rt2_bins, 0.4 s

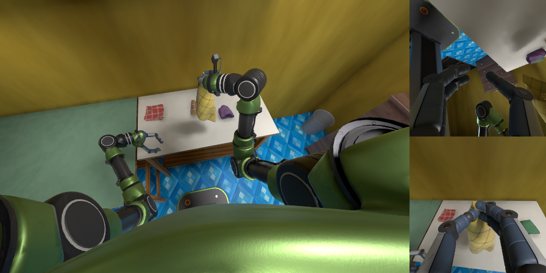R 567 -108 460, 88 12 -47, 13 -99 0, 0, tips 0 -4 146, 12 5 147, -12 7 148. L 450 189 127, -18 -69 -70, 77 -54 34, 29, tips 0 24 145, 12 -22 147, -12 -22 147. Base. Head -11 63. Camera 94 -10 853, 45 -9 -89, -19 -98 0

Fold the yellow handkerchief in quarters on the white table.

0 128 127 128 128 128 128 255 128 128 128 128 128 128 128 128 128 128 128 128 128 128 128 196 128 128 128 128 128 128 128 128 128 128 128 128 128 128
